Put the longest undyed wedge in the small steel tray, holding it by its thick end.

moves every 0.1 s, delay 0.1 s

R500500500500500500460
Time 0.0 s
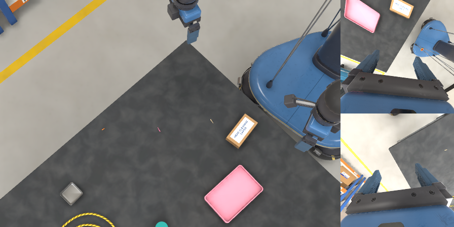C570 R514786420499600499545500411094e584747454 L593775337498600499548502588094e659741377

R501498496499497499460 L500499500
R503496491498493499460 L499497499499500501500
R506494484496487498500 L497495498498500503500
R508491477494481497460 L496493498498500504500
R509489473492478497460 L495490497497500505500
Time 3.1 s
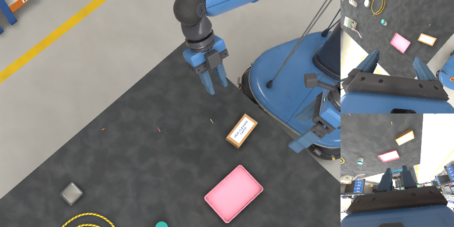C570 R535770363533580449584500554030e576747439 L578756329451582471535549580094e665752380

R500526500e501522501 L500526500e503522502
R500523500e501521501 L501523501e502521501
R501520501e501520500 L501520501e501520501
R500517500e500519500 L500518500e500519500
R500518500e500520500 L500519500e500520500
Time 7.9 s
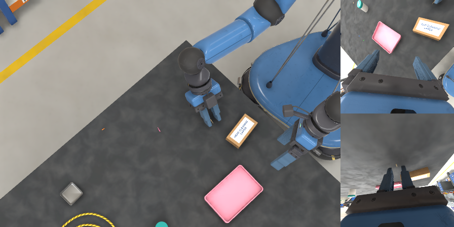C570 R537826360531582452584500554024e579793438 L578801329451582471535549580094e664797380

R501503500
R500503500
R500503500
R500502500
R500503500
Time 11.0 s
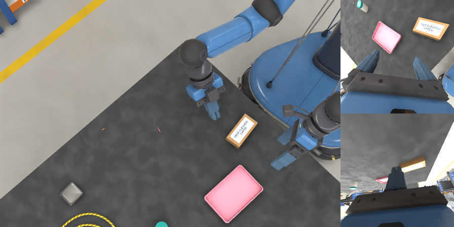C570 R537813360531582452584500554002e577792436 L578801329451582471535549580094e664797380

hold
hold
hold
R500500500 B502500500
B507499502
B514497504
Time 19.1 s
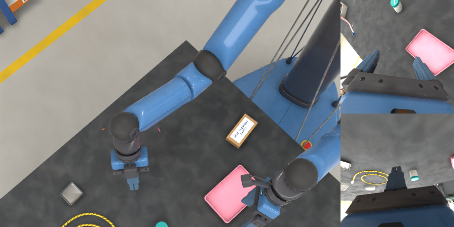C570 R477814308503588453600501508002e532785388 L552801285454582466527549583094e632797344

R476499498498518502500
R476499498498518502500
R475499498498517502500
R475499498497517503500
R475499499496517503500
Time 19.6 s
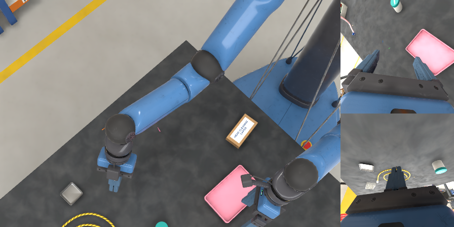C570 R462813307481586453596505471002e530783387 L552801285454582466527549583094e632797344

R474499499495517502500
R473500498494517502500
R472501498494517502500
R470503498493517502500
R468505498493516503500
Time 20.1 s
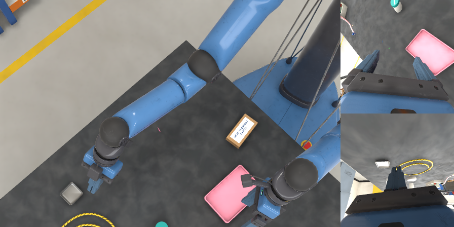C570 R446814306463580453581503441002e527780386 L552801285454582466527549583094e632797344

R467509498494513502500
R469513498495510502500
R476513499497506501500
R485511499
R492506499
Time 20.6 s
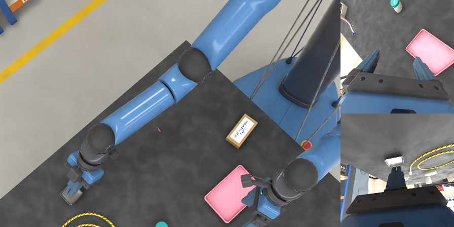C570 R432821305454576454570500429002e521773383 L552801285454582466527549583094e632797344

hold
hold
hold
hold
R500501500
R500502500
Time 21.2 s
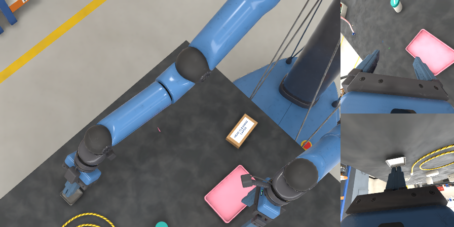C570 R431821305454576454571500429002e520772382 L552801285454582466527549583094e632797344

R499503499499500501500
R499504499
R500505499
R500505499
R500505499
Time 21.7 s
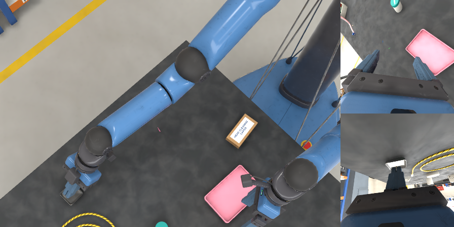C570 R431823304453575453571500429002e520772382 L552801285454582466527549583094e632797344

R500505500
R500504500
R500504500
R500503500
hold
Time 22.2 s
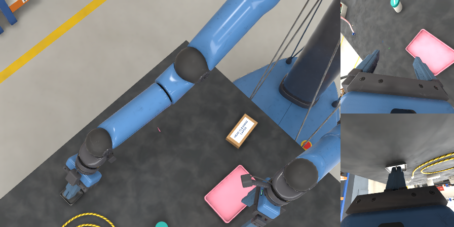C570 R430826304453575453571500429002e519771382 L552801285454582466527549583094e632797344

hold
R500500500500500500508
hold
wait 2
R501496501
R501489501
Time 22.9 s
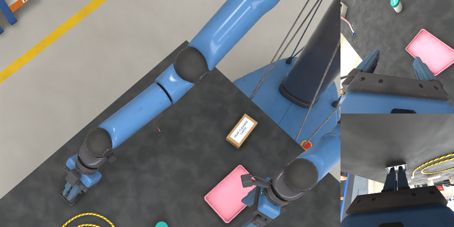C570 R431826304453575453571500429010e519771382 L552801285454582466527549583094e632797344

R503478503500500500535
R506468507
R511464511
R515464515
R516470516
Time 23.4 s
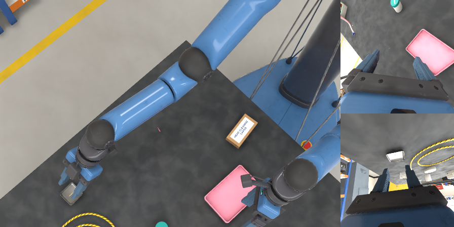C570 R434811308453575453571500429045e524778386 L552801285454582466527549583094e632797344

R513478514
R509486509
hold
hold
R500500500
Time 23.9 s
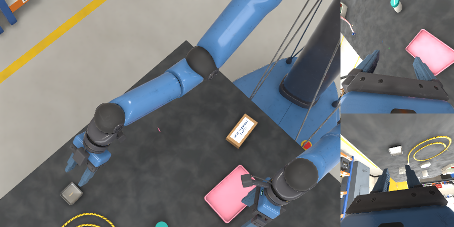C570 R440803313453575453571500429045e527782388 L552801285454582466527549583094e632797344

hold
hold
hold
hold
hold
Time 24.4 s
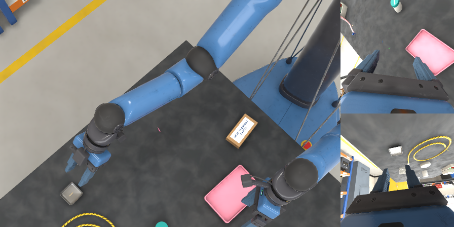C570 R440803313453575453571500429045e526782388 L552801285454582466527549583094e632797344

hold
hold
hold
hold
hold
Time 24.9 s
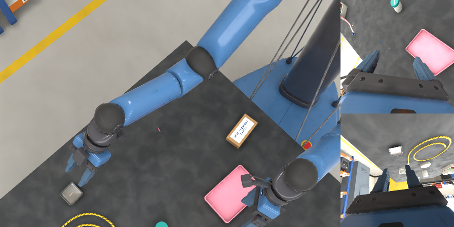C570 R439803313453575453571500429045e526782388 L552801285454582466527549583094e632797344

done
